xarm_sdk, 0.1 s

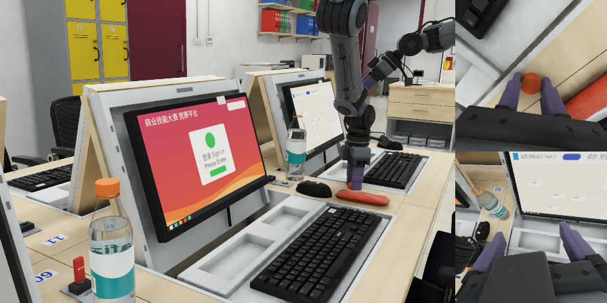R 305 -192 277, 56 41 -72, 59 -81 0, 94. L 188 -42 16, 0 0 -100, -80 59 0, 35. Base. Camera -476 987 406, 75 -61 -24, -63 -78 1
right.set_servo_cartesian([304.9, -192.1, 277.4, -179.6, -44.0, 36.0])
right.set_gripper_position(850)
left.set_servo_cartesian([188.0, -42.0, 15.6, -179.9, -0.2, -126.5])
left.set_gripper_position(314)
base.move(0.0, 0.0, 0.0)

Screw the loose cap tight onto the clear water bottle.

left.set_servo_cartesian([187.9, -41.8, 15.4, -179.9, -0.1, -126.5])
left.set_gripper_position(0)
base.move(-0.2, -0.1, 0.0)
